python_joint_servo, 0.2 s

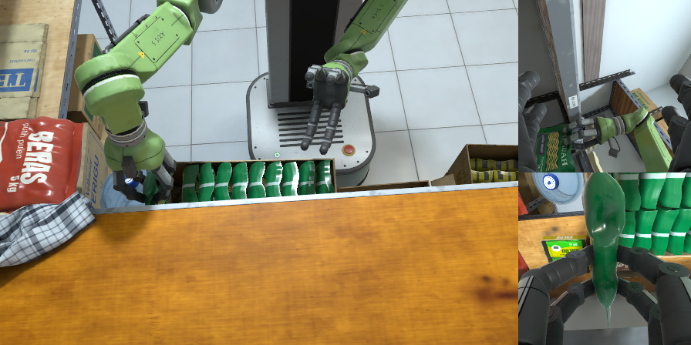R joints 20 13 48 53 137 130 27, 595 -372 372, 19 -1 -98, 6 100 0, 8, tips 18 -12 147, 18 12 146, -18 12 146, -18 -11 146. L joints -41 -9 -1 85 7 54 135, 486 -66 410, 81 -35 47, -48 7 88, 126, tips 18 71 147, 18 -71 147, -18 -70 146, -18 71 147. Torso joints 818. Camera 963 -159 1183, -43 -2 -90, 5 100 -5
right.servo_j([0.354, 0.221, 0.843, 0.925, 2.387, 2.261, 0.479])
right.gripper.move(0.008)
right.move_thumb(0.018, -0.012, 0.147)
right.move_index(0.018, 0.012, 0.146)
right.move_middle(-0.018, 0.012, 0.146)
right.move_ring(-0.018, -0.011, 0.146)
left.servo_j([-0.710, -0.158, -0.017, 1.488, 0.120, 0.936, 2.363])
left.gripper.move(0.126)
left.move_thumb(0.018, 0.071, 0.147)
left.move_index(0.018, -0.071, 0.147)
left.move_middle(-0.018, -0.070, 0.146)
left.move_ring(-0.018, 0.071, 0.147)
torso.move(0.818)

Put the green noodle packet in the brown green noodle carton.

right.servo_j([0.354, 0.224, 0.827, 0.927, 2.397, 2.244, 0.489])
right.gripper.move(0.006)
right.move_thumb(0.018, -0.011, 0.146)
left.gripper.move(0.125)
left.move_thumb(0.018, 0.070, 0.147)
left.move_ring(-0.018, 0.071, 0.146)
